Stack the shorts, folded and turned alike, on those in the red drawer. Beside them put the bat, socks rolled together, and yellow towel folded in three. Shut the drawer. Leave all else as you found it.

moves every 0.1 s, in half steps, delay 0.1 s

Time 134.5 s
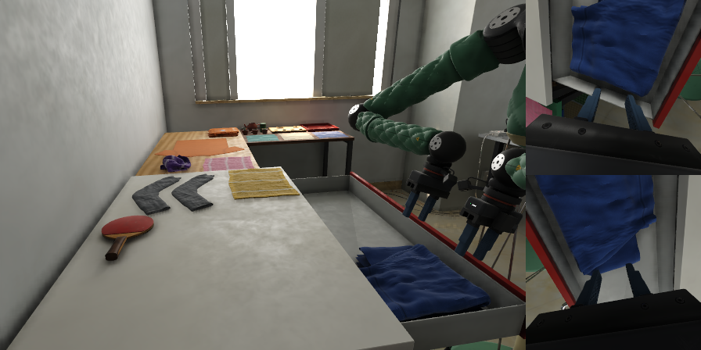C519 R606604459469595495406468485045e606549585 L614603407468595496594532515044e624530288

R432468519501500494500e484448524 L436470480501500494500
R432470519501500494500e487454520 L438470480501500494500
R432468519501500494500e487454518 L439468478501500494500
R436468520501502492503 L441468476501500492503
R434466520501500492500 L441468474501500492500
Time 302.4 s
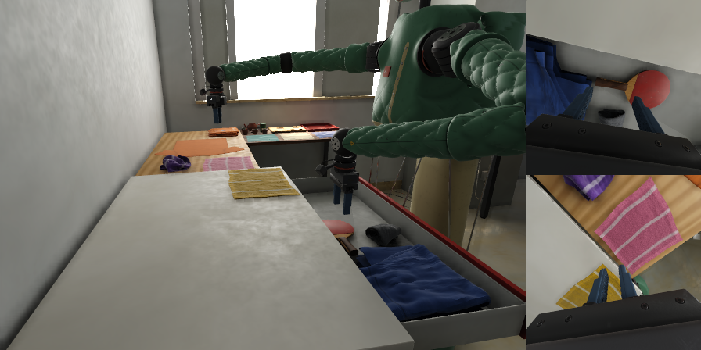C519 R445561634500600500533499594020e536490722 L562608485500600500485500599070e629521383

R512500502500498500500 L491492509500502500500
R524504501500496500503 L479486517500504500497
R538510501500494500500 L463480529498506500500
R548514501500492500500 L452476538498508500500
R562520503500492500500 L436470549500510500500
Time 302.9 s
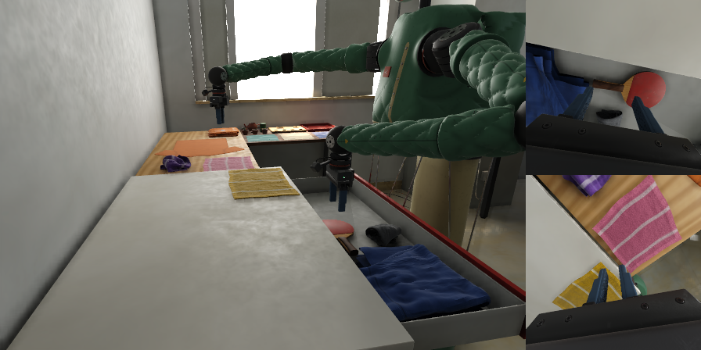C519 R450562634500600501530499595023e538491724 L557606488501600500488500599067e623523385

R568522502500490500500e523506524 L427468556500510500496
R573524500500488500500e519506519 L424466564500508500500
R571522496500488500504e519508519 L424468566500508502500
R569524496498488500500e516512514 L426470566500508502500
R565522495498488500500 L425472568500508500495e401512556
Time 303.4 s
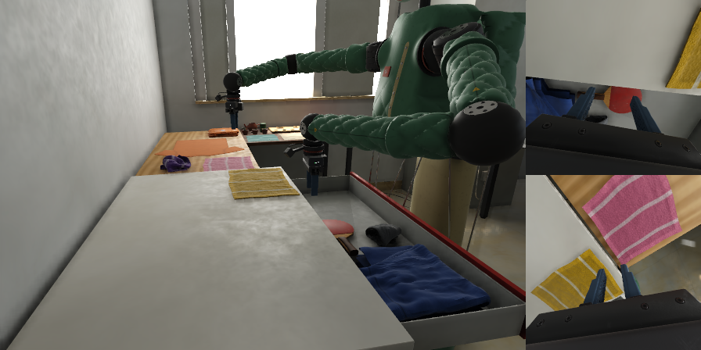C519 R467568634500600501521499598027e546493731 L538599503501600500496500600063e601529395

R564522493500488500500 L427476570500506500500
R562522491500490500504 L427478572500506502500
R560526490500490500500 L431484575
R554524490500490500500 L431486575500502500496
R548522487500488500500 L432492579e416510577
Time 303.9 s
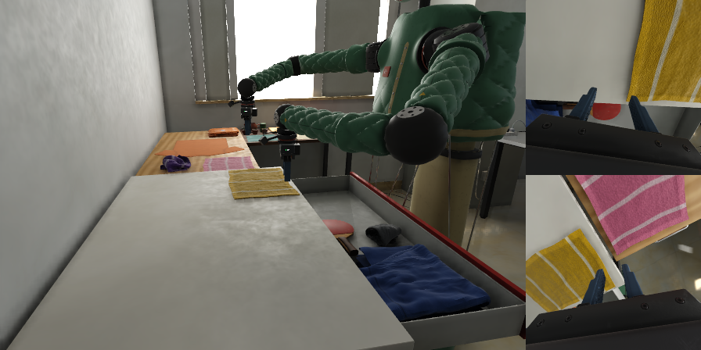C519 R483575632500600500511500599031e552495736 L518593522501600500502500600058e577533411

R545522484500490500503 L436496580
R543522484500490500500 L436496580502498502500
R537520483500490500500 L440500580502496502496
R535516479500490500500 L440500582500494502500
R533514479500490500503 L442500582500494500500
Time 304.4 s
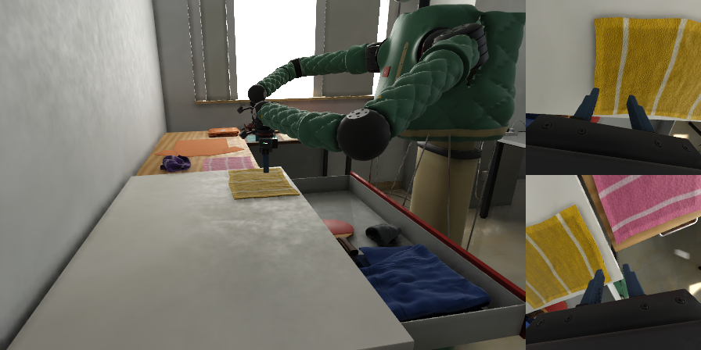C519 R494582629499600500501500600034e553498737 L500592544501600500500500600050e557536431

R533514479500490500500 L444500583502492500500e442506593
R532516476500490500500 L443500585502492502497
R532516476500490500500 L443500587500490502500
R530518476500490500503 L447504587500490502500
R527520478500492500500 L449506590500492502500
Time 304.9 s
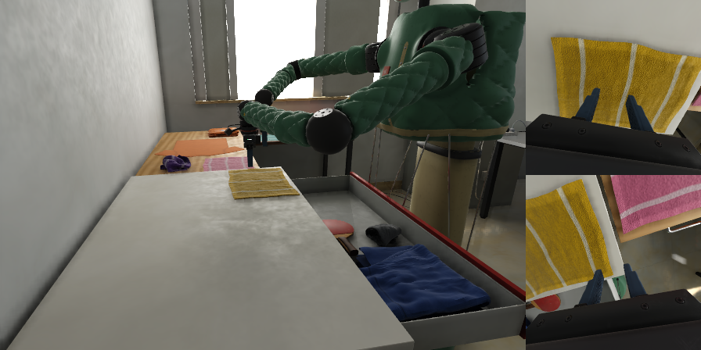C519 R502587623499600500492500600037e551500735 L484594567501600500493500600047e543538455

R527522478500494500500 L451506588502492502496e461502603
R526528475500494500500 L455508590502492502500e462498608
R524534475500494500500e475516474 L459512591500494502500
R522546477 L465524590500496502500
R517554482500498500503 L472534581
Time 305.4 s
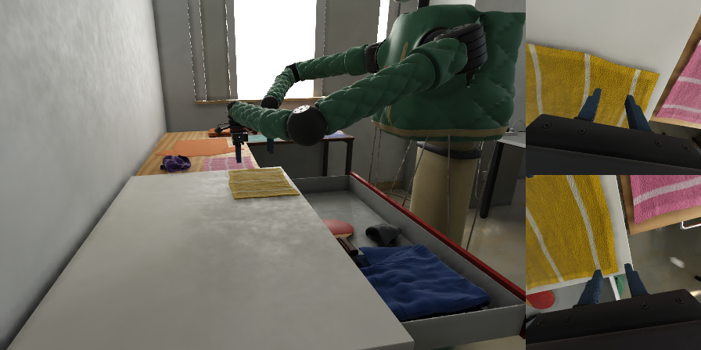C519 R508595618500600500486500599040e548504732 L471597591501600500486501599043e533538482

R514556486500500500500 L481546564
R510548489 L489550545
R507538491 L496544526
R505528493 L497530518
R505512497 L499512508
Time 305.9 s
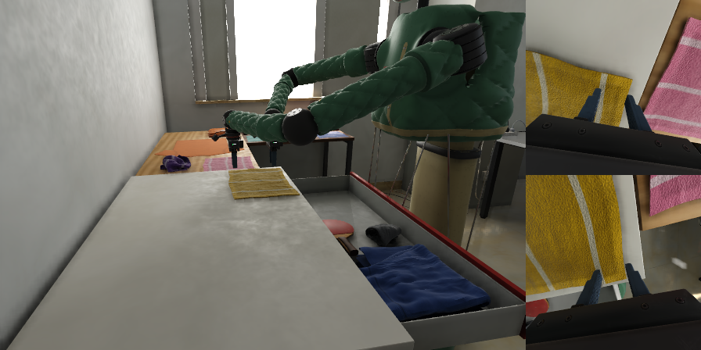C519 R511609615500600500485500599043e545511728 L465609607501600499485501599043e532543500

R502502498
L504498499
hold
hold
hold
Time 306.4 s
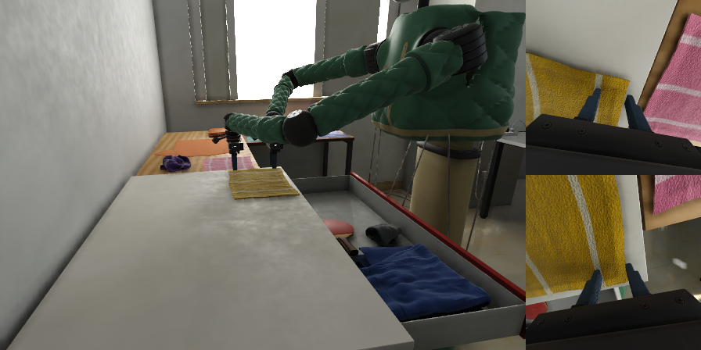C519 R511611614500600500485500599043e545512727 L465611609500600500485500599043e532544501

L503496496
L503494496
hold
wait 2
R502508500 L502508498
R502516500e493506491 L502516498
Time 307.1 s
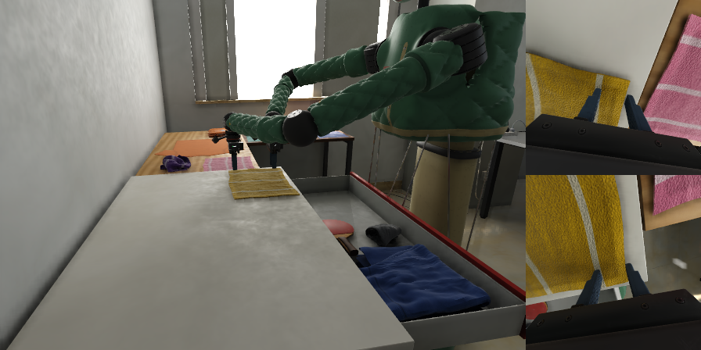C519 R511611614500600500485500599043e545512727 L465611608500600500485500599043e532544501

R502514500 L502514498
hold
hold
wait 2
R502500498 L502498498
R502502498 L502502498
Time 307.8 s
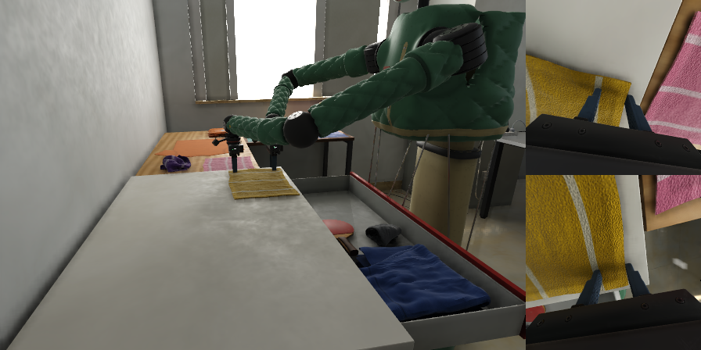C519 R511614615500600500485500599043e544512727 L465613608500600500485500599043e533545502

R502502498 L502504498
R502502498 L502502498
R502504498 L502502498
R504504499 L502502498
R504502499500500500497 L502502498
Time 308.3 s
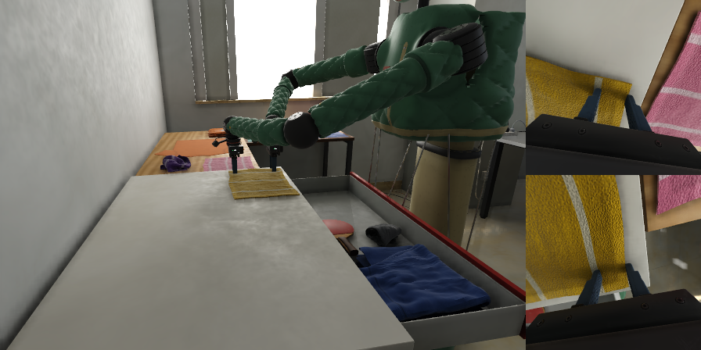C519 R511615615500600500485500599043e544513727 L465615608500600500485500599043e533546502

R502504498 L502502498500500500497
L502504498
R504502499
hold
hold
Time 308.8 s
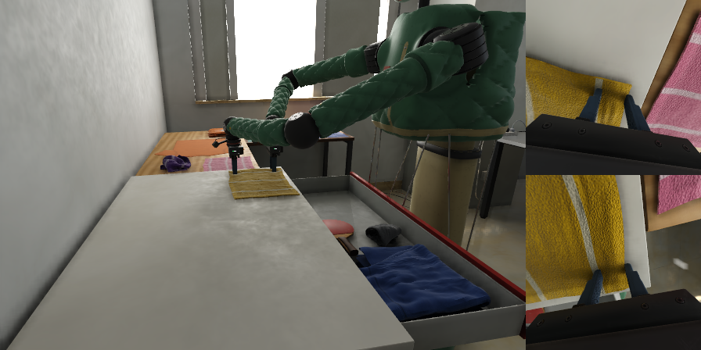C519 R511615615500600500485500599040e544513726 L465615608500600500485500599040e533546502

hold
R503502496500500500494 L502502498500500500494
R503502494 L503502494
R505502493502500500490 L503502492502500500490
R505502491502500500493 L503502490502500500490
R505502491500500500490 L504502488500500500490
R505502491 L505502491500500500490
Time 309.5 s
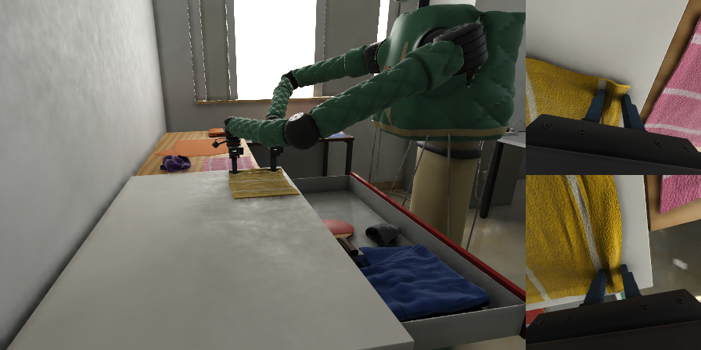C519 R511615613499600500485500599020e543514726 L465615607500600500485500599029e533546501

R505502493500500498493 L505502491500500500490
R505502491 L503502490500500500493
R505502493500500500495 L503502490500500500491
R505502491 L503502490500500500495
R503502492 L503502490500500500495
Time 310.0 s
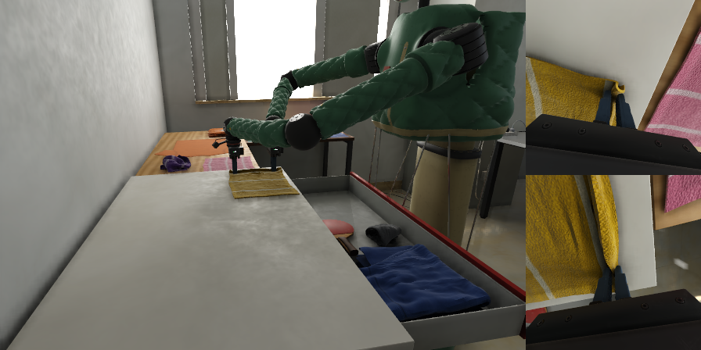C519 R511615612500600500485500599008e543514725 L465615605500600500485500599008e534547499

R503502490500500500495 L503502490
R505502493 L503502492
hold
hold
L503502496500498500490
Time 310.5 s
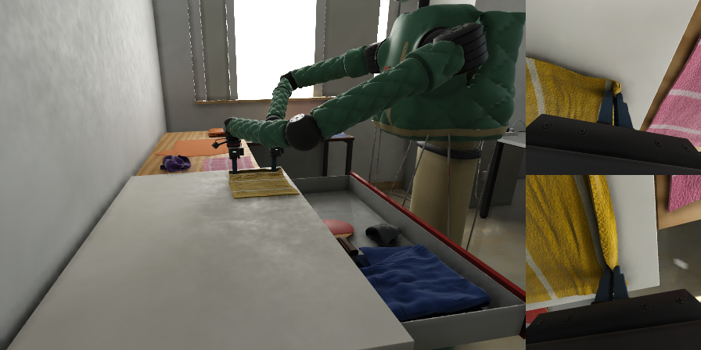C519 R511615610499600500485500599004e542515724 L466615604500600500486500599005e534547498

hold
hold
hold
R505496497504500499500 L503496494504500501500
R505488493508500499500 L503486492508500503500
R506476489514500500500 L504476488512500504500
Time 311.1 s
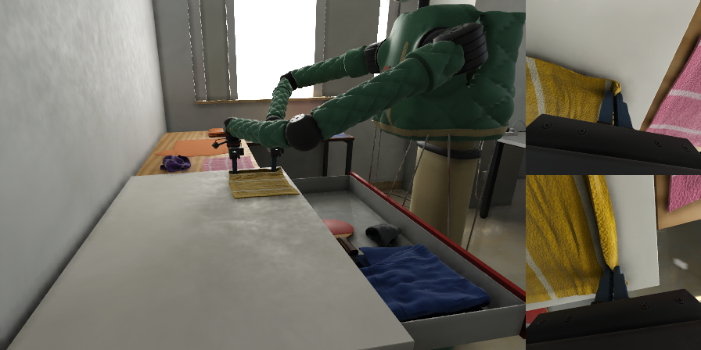C519 R511615610499600501485499599004e541515723 L466615604500600501485499599004e534547497

R508466485518500501500 L504466486518500503500
R507462481524500503500 L507462483524500503500
R507462477528500504500 L505460479526500504500
R508464473528500504500 L506462475527500506500
R506468471528500504500 L506466473530500504500
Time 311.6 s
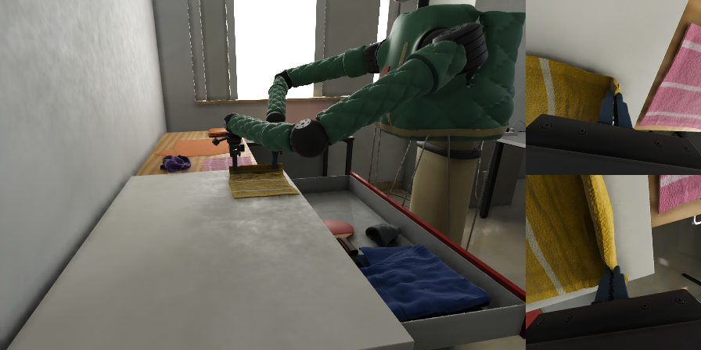C519 R512608606498598518486482597004e533513714 L466608600497599517485483597004e537550485

R506474471530500504500e445490421 L507474469530500504500
R507478469530498504500 L507478469528500504500
R507480467530500504500 L507482467528500504500e534526448
R509484465530500504500 L507484465530500504500e538528449
R509488463528500504500e452488398 L507488463530500504500
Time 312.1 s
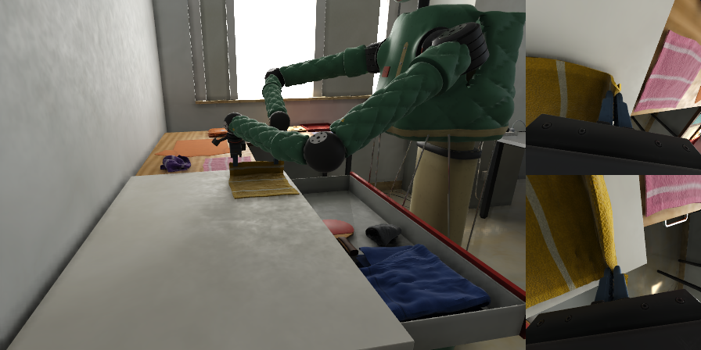C519 R513602598494590542486457589004e519511694 L467601592494591541486458590004e546556468

R508494461528500504500e450468388 L507494463529500506500
R507504463528500504500e454466386 L507504463527500506500
R507512463526500504500e461472381 L507514463526500504500
R509520465522500503500e468474386 L507520465522500503500
R509520467520500503500e475480391 L507520467520500503500
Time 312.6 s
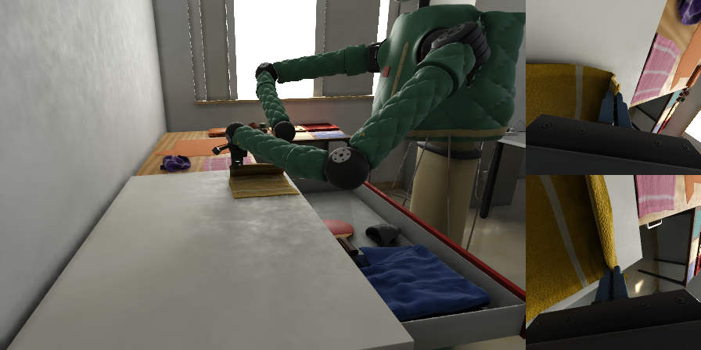C519 R515602589491577563488436576004e508504666 L469602582490578562489437577004e559564454

R509520467518500503500e484500403 L507522467518500503500
R507520465514500502500 L507520467516500502500
R509522469512500502500 L507520469512500502500
R508520473510500501500e495508435 L506518473510500501500
R505514480506500501500e495488437 L505514482508500501500
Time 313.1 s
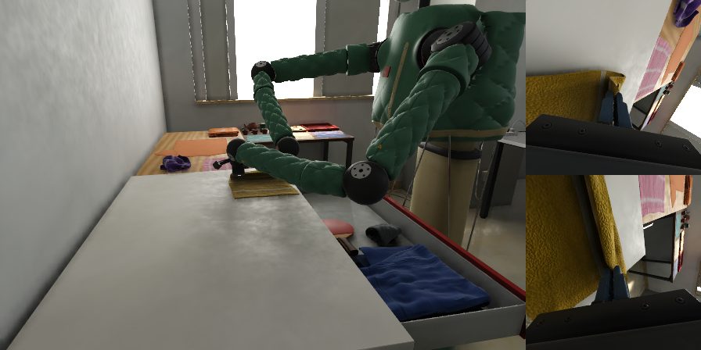C519 R516608579489567574490425566004e504504643 L470608573489567573490426567004e570572448

R504508484e497488451 L504510486
R503504492502500500500 L503504492502500502500
hold
hold
hold
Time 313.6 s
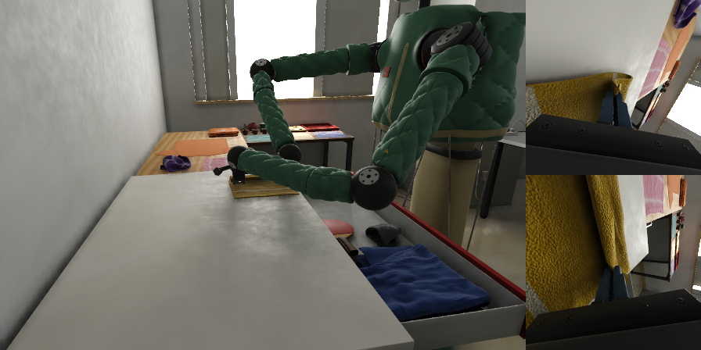C519 R517611576488564576490423563004e503501634 L471611569489565575491424564004e573574446

hold
hold
R504498503 L501496504
R503498505 L501496506
hold
hold
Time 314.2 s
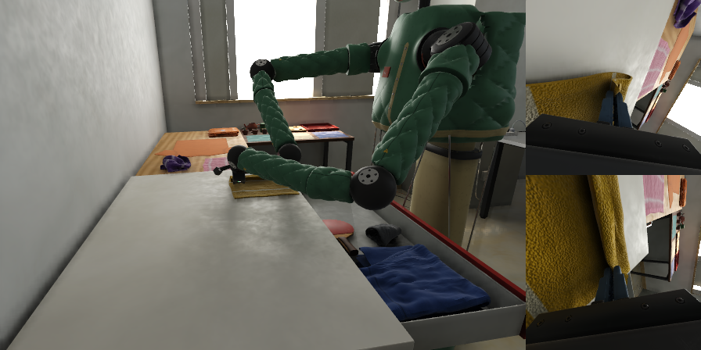C519 R517611576488564576490423563004e503501634 L471611570489565575491424564004e573574446

R502496502
hold
R502494500498500500520 L500498500500500500520
R500490500496502499500 L502496498498500500500
R500490500 L502494498
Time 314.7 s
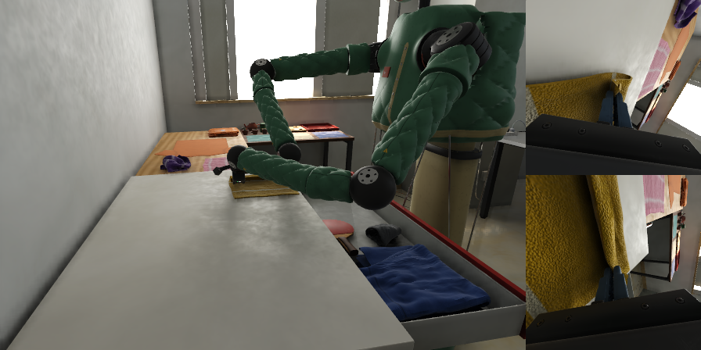C519 R517610576489565575490424564004e503501634 L471611570489565575491424564004e573574446

L502496500498500500500
hold
hold
hold
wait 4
R502496502492500499504 L502496502494500499504
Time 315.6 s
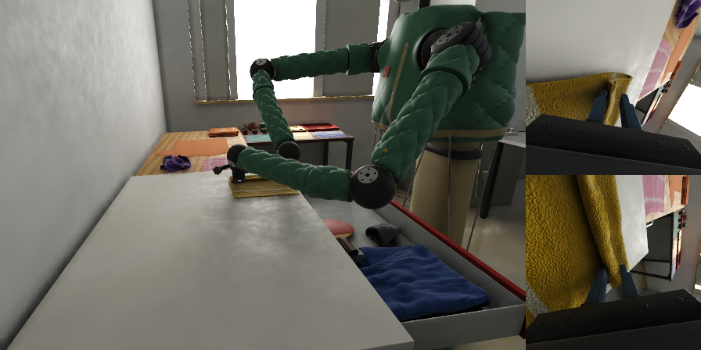C519 R517610576489565575490424565024e503500635 L471610569489566574490425565024e572573446

R501496504486500498512 L502496502486500498512
R501494506478500497500 L501494506476500497500
R501496506470500496511 L501494506470500496509
R501498508466500495500 L501498506468500495500
R501500506468500495500 L501500504468500495500
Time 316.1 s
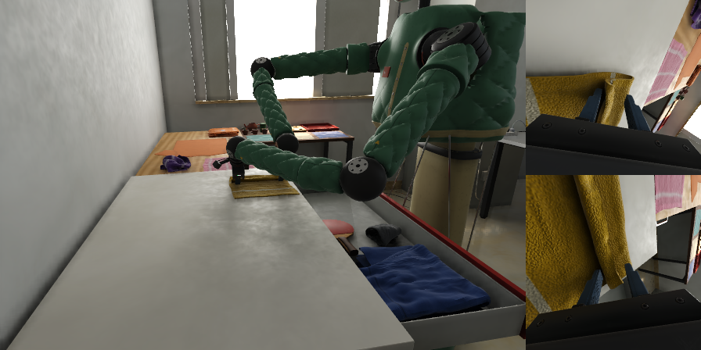C519 R517609576491578562488438577041e503499645 L471610570491578562489438577041e566568447

R501502506468500495500e512502568 L501500504468500495500
R501504506468500495503 L501502504468500495503
R501504504468500497500 L501504504468500495500
R501504504468500495500 L501504504468500495500e452466542
R502504502468500495500 L502502502466500495500
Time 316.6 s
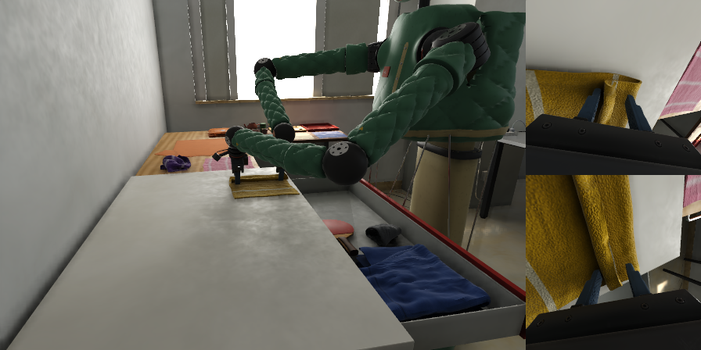C519 R516611578494593537486463592044e507499665 L471612571495593537486463592044e556559453

R502506498468500495500 L502502498468500495500
R505508495468500495500 L503506496468500495500
R503506492468500495503e526522558 L503506492468500495500
R504506486470500496500e523520550 L506504489470500496500
R505506482474500496500e518522531 L505504480474500496500
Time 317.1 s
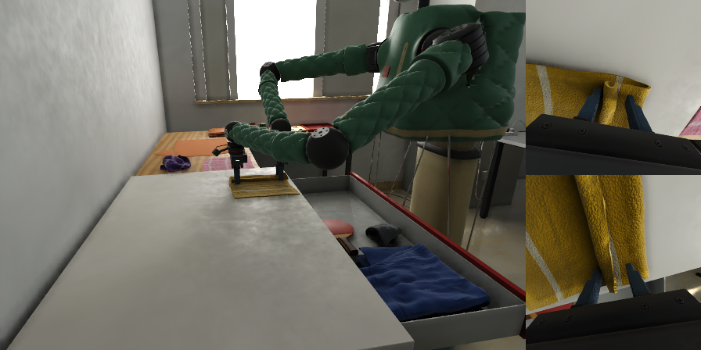C519 R516613577499600509485491599044e514503684 L471614570499600508485492599044e546551462

R506502475484500498500 L506502475482500497500
R507498469492500499500 L507500469
R509498467496500499500 L507498467496500499500
R507500469496500499500 L507498467
R506498471 L506498471498500500500
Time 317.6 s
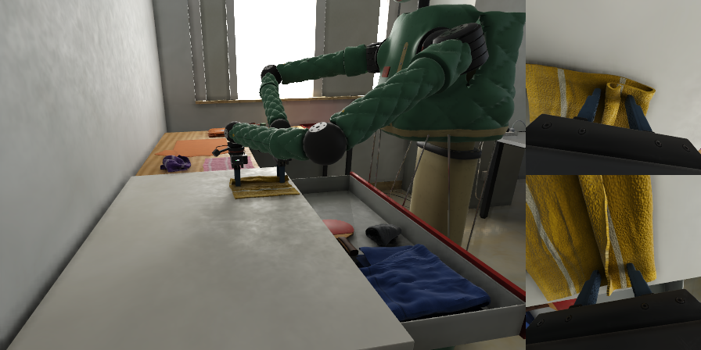C519 R518614570501600497485503599047e515507687 L472614564500600497485503599044e544548462

R506498471 L506500471
R506496471500500500497 L506498471
R507498469e487506466 L507498469e504494484
R507498469e488506468 L507498469
R507496469e488504468 L507498469
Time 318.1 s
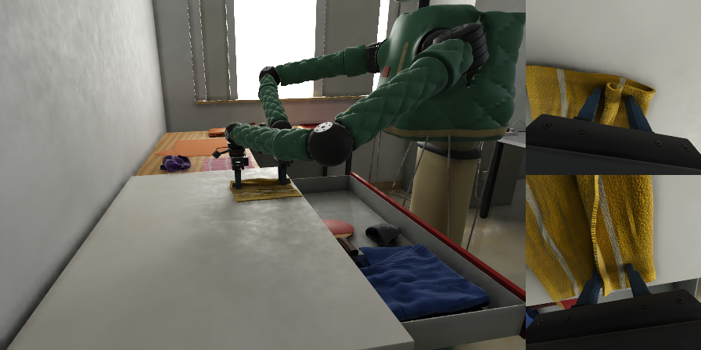C519 R519614563501600497485503599044e513509680 L473614556501600497485503599044e546547456

R507496469 L507498469
R506496471 L506496473
R505496477 L505496477
R504496484 L505496482
R503498492 L503498490
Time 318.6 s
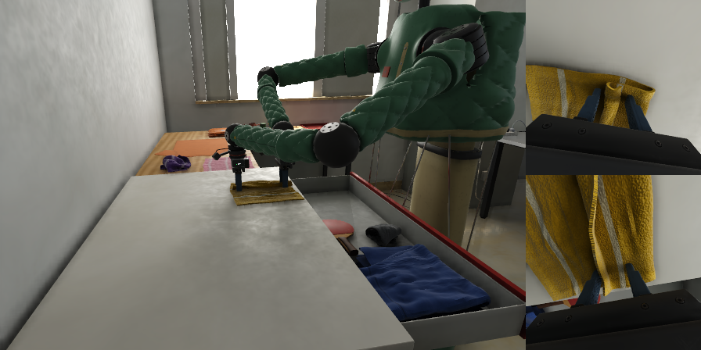C519 R520613555501600497485503599044e510509673 L474614549501600497485503599044e549546450

R505498497
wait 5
L502498498
hold
hold
hold
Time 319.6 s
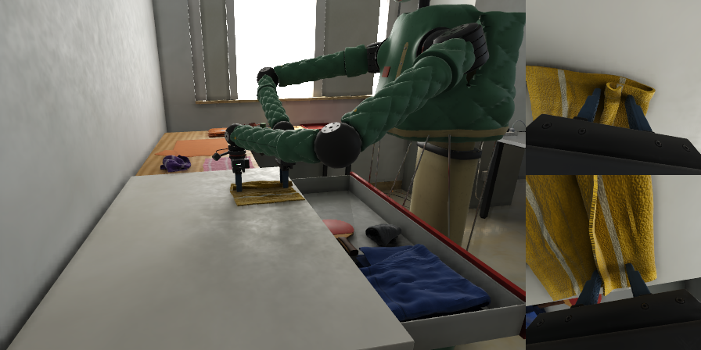C519 R520613555501600497485503599044e510510672 L474614548501600497485503599044e549546449

R502496498 L502494498
R503496494 L503490494
R504496488 L504492488
R505498480 L505496482
R505498479 L505498479
R505496477 L505498477
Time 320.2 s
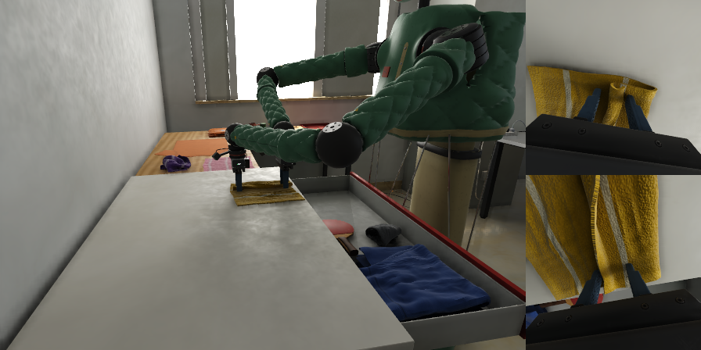C519 R520613552501600497485504599044e510510670 L474613546501600496485504599044e550545448

R505496479 L507496479
R507498479 L507496479
R505498480 L505496479
R505498480e496506475 L503498478
R505498479e494502473 L505498480
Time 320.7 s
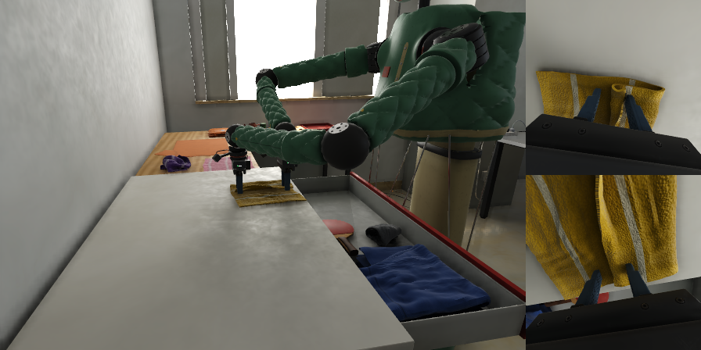C519 R521613547501600497485503599044e508511665 L475613540501600497485503599044e553545443

R505498479 L505498480
R504498484 L505498482
R503498490 L504496488
R503498494
L502496500
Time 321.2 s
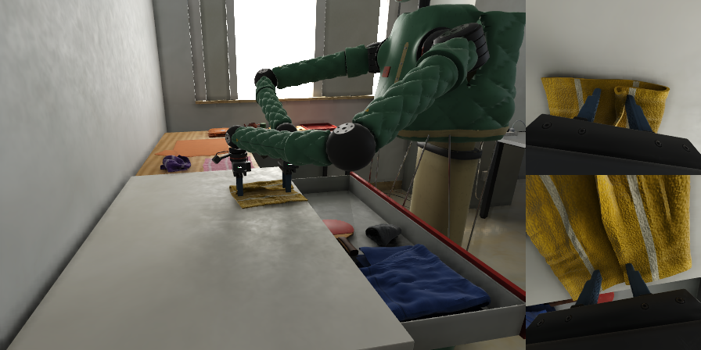C519 R522613542501600497485503599044e507512660 L476613535501600497485503599044e555544440

hold
hold
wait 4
R502494498 L504494499
R505492493 L505492493
R506492487500498502500 L504490484500498500500
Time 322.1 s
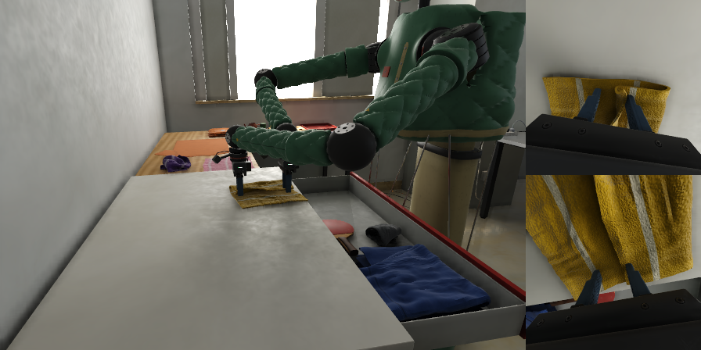C519 R522613541501600497485503599044e507512659 L476613534501600497485504599044e555544439

R507490483 L507490479500496500500
R507490481500496500500 L507494477500496500500e506494489
R507490481 L508496475500496500500
R507492483502496500500 L507496477502496500500
R509492483504494501500 L509496477502496500500
